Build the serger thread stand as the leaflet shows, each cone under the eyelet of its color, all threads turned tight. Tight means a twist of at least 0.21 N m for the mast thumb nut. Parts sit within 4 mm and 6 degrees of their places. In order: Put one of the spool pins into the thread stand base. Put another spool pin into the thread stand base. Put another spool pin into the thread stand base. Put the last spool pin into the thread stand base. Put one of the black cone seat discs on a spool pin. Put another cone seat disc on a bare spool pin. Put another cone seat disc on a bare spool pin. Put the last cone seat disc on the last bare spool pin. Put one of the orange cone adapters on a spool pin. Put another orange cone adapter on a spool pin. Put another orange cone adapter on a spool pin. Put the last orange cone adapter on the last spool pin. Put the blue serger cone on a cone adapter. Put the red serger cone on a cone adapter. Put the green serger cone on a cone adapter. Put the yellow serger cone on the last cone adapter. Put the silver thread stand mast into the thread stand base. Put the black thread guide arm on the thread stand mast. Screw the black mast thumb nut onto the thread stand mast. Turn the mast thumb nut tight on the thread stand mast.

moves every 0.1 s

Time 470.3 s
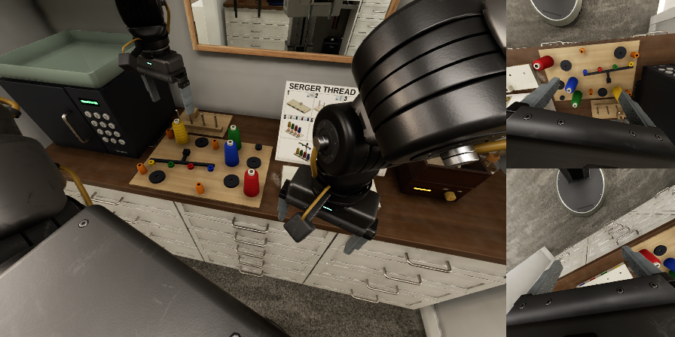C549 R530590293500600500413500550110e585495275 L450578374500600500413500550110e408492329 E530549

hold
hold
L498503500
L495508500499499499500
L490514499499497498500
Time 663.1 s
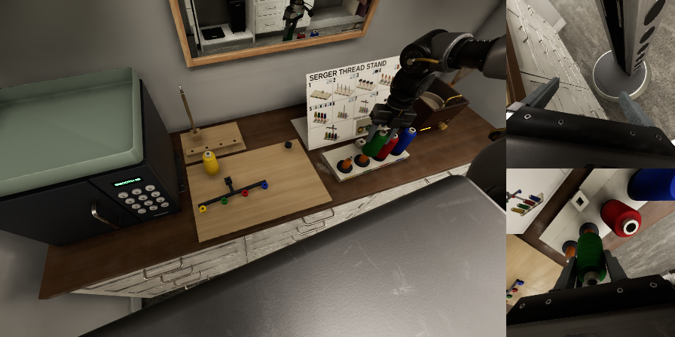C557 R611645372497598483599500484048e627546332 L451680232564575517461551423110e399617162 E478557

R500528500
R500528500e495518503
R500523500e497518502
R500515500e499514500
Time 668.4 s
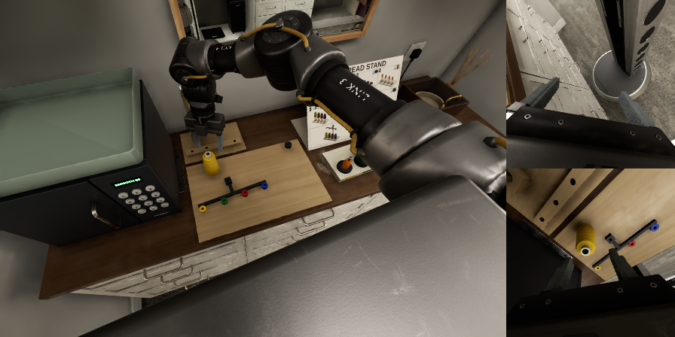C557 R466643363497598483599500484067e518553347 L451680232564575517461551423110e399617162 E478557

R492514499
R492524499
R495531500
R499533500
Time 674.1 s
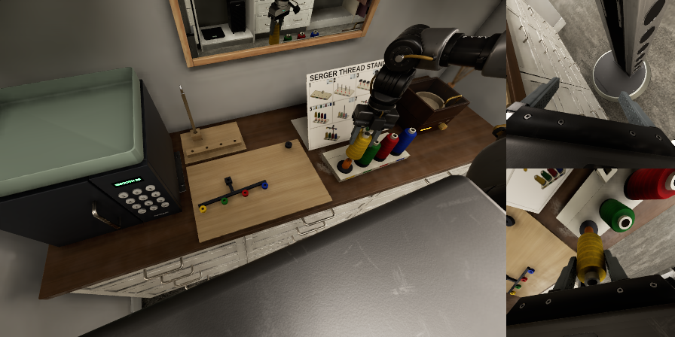C557 R593638365497598483599500484048e627546332 L452680232565575517461551423110e399617162 E478557

R500508500
R500516500
R500522500
R500525501e495506506
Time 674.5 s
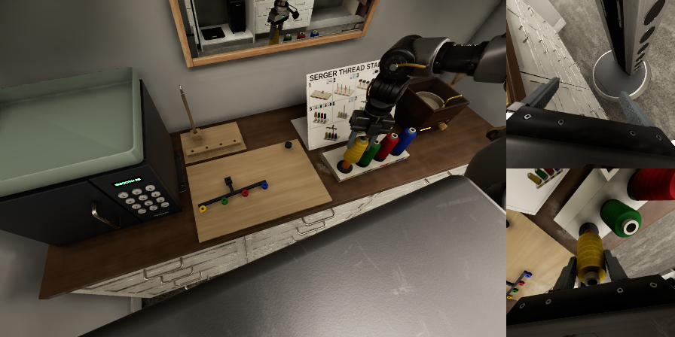C557 R593645365497598482599500484048e626548333 L452680232564575517461551423110e399617162 E478557

R500528500
R500528500
R500523500
R500515500
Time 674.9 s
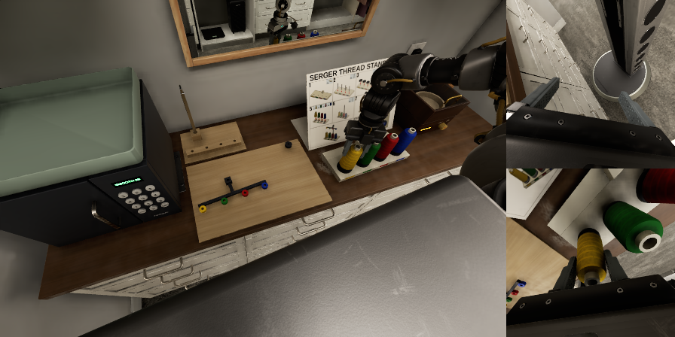C557 R593656365497598482599500484048e622552335 L451680232564575517461551423110e399617162 E478557

R500507500
hold
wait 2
R500502500500500500511
hold
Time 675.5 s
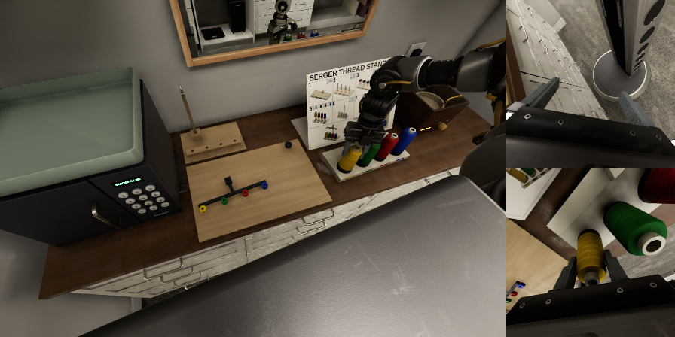C557 R593656365497598483599500484048e622552336 L452680232565575517461551423110e399617162 E478557

hold
hold
hold
hold
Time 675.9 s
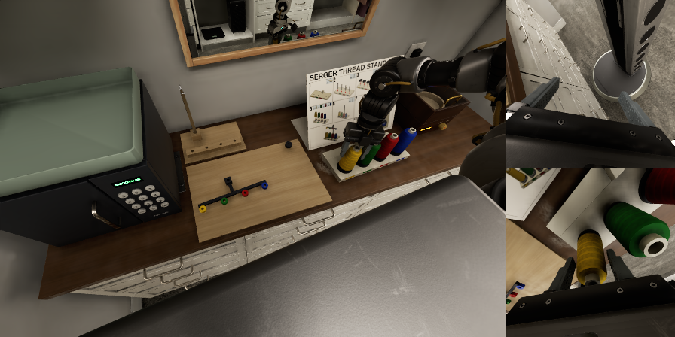C557 R593657365497598483599500484059e622553335 L451680232564575517461551423110e399617162 E478557

hold
hold
R500486500
R500472500
